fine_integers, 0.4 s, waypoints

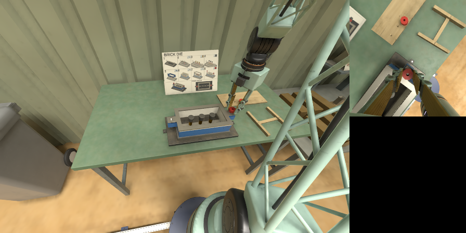R 507 -227 143, 0 -1 -100, -89 -46 1, 36. Base. Head -11 48. Camera 57 195 648, 66 -13 -74, -19 -98 0
50674,-22660,14337,26749,-16277,37,3609,0,0,0,-1935,8367

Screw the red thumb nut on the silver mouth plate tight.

50679,-22490,14229,19877,-24188,-9,2535,-3,24,3,-1942,8368
